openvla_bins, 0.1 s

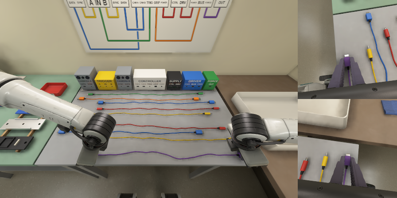R 378 224 446, 50 58 64, -1 74 -67, 17. L -251 222 447, -50 58 64, 0 -74 67, 17. Base. Head 0 48. Camera 498, 0 -67 -74

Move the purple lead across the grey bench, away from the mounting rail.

128 128 128 128 128 128 63 128 128 128 128 128 128 61 128 128 128 128 128
